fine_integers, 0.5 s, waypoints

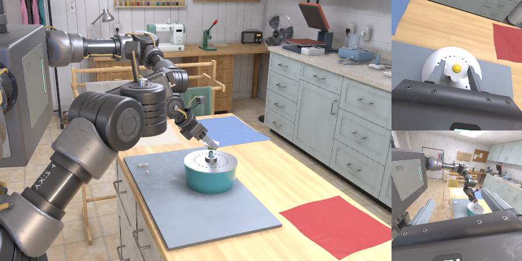R 378 -222 500, -4 100 -7, 93 6 36, 110. L 630 242 167, 68 15 -71, 21 -98 0, 52. Base. Camera 372 -1037 713, 15 92 -36, 99 -15 2
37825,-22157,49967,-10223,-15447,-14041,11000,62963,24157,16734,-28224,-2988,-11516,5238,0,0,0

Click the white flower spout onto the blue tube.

37828,-22154,49965,-10223,-15448,-14040,11000,62870,24005,16046,-28272,-2824,-11358,4186,-17,1,0
